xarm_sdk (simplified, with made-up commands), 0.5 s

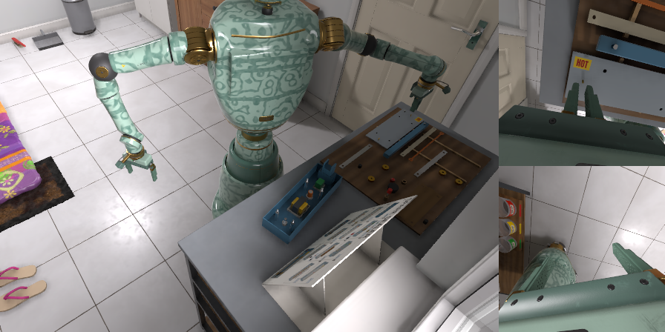R 102 -523 682, 0 0 -100, -56 -83 0, 110. L 127 708 869, 0 1 -100, 46 -89 -1, 13. Base. Camera 1145 -341 1798, -65 18 -73, 24 97 3
right.set_servo_cartesian([102.3, -523.0, 682.2, -180.0, -0.2, -34.1])
right.set_gripper_position(850)
left.set_servo_cartesian([126.5, 708.1, 869.3, -179.7, -0.1, 27.5])
left.set_gripper_position(99)
base.move(0.0, 0.0, 0.0)

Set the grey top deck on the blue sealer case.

right.set_servo_cartesian([102.5, -523.1, 682.2, -180.0, -0.2, -34.1])
left.set_servo_cartesian([128.5, 706.6, 840.2, -180.1, 0.3, 27.2])
base.move(0.1, -0.1, 0.0)
